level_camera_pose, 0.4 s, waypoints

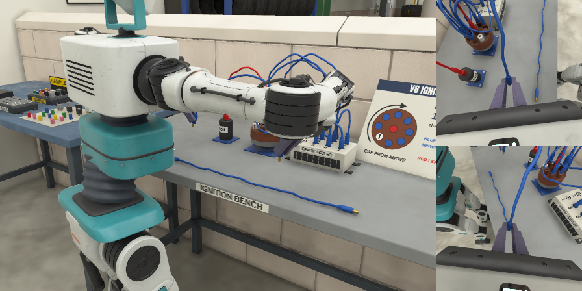R 176 383 1004, -37 78 50, 88 12 46, 15. L -95 385 1342, 52 85 -11, -32 7 -95, 15. Base. Camera 521, 0 34 94, 100 1 0
R544596501463578550588512546015 L476596586552585489468507405015 B500500500

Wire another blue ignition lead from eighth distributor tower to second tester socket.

R544588518487584553599513504000 L492591587559581503499505400000
